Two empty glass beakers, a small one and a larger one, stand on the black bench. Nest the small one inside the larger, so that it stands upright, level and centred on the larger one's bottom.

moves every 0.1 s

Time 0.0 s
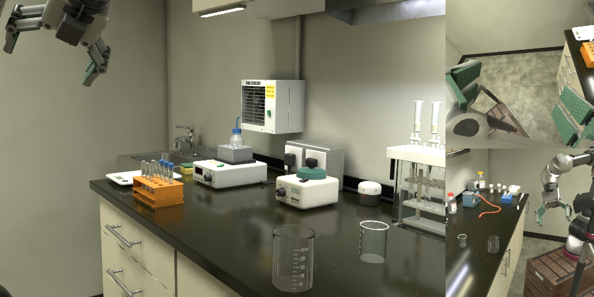C509 R431495437442557558582540541112

R499499500500500500460
R505501500500501499460
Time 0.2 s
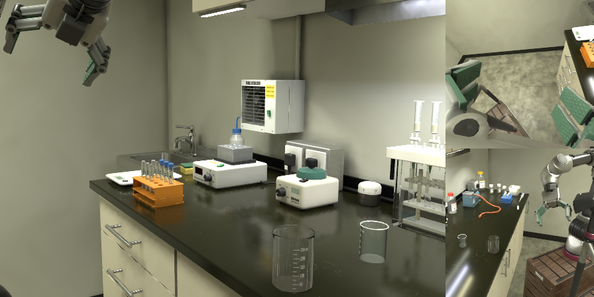C509 R431495437442557558582540541112

R515503500500502499460
R527506501500504498500
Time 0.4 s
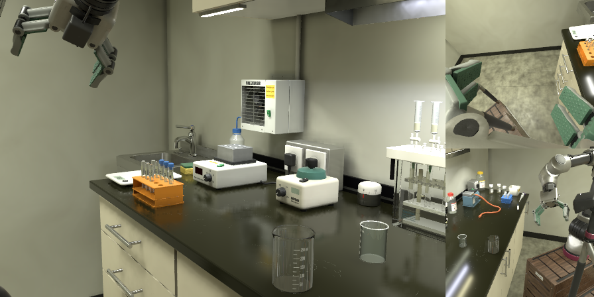C509 R435496437444558559583540540107

R537509501499506497500
R546511501499507496460
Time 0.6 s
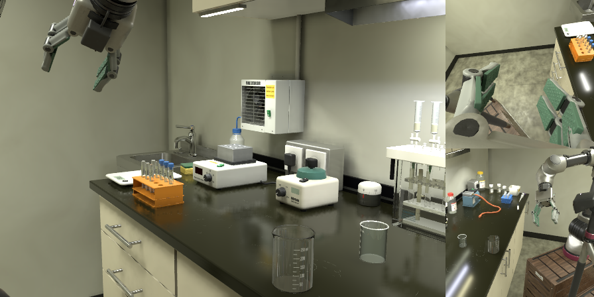C509 R443498437448559561585538536062

R552512500499508495460
R555513500499508495460
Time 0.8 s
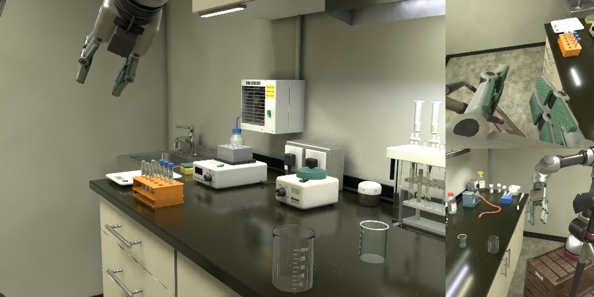C509 R455500437453561564588535531034

R555513500499509494467
R555513500499509494500
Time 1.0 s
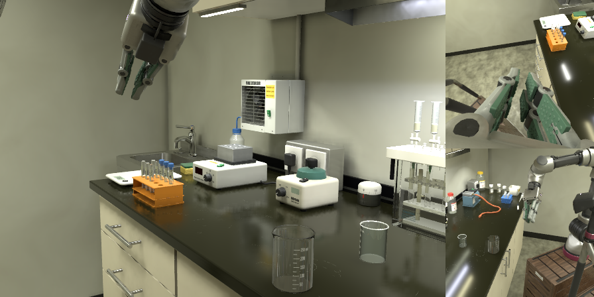C509 R466503437459563566591532525013

R555513499499509495500
R556514499499509495500
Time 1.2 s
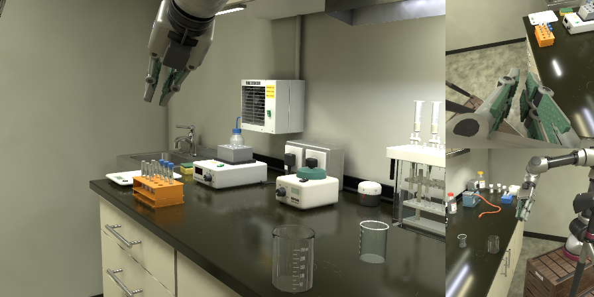C509 R474505437463564567593531521013

R556515500499509495500
R555515500499508494500
